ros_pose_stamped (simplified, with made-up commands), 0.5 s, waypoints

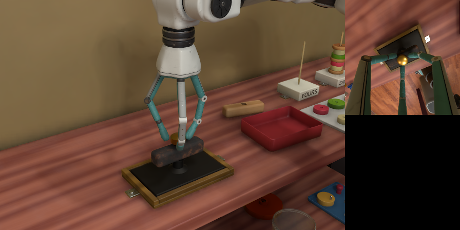R 483 101 94, 0 0 -100, -87 -49 0, 40, tips 0 -26 199, 23 13 199, -23 13 200. Camera -106 564 526, 71 -54 -45, -61 -79 0
pose: {position: {x: 0.4835, y: 0.1007, z: 0.0944}, orientation: {x: -0.864, y: 0.504, z: 0.001, w: 0.001}}
gripper: {position: 0.0398}
thumb: {thumb_x: 0.0000, thumb_y: -0.0262, thumb_z: 0.1994}
index: {index_x: 0.0230, index_y: 0.0130, index_z: 0.1991}
middle: {middle_x: -0.0227, middle_y: 0.0131, middle_z: 0.1997}

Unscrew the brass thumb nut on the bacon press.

pose: {position: {x: 0.4836, y: 0.1006, z: 0.0946}, orientation: {x: -0.424, y: 0.906, z: 0.001, w: 0.002}}
thumb: {thumb_x: 0.0000, thumb_y: -0.0259, thumb_z: 0.1994}
index: {index_x: 0.0227, index_y: 0.0126, index_z: 0.1990}
middle: {middle_x: -0.0227, middle_y: 0.0128, middle_z: 0.1996}
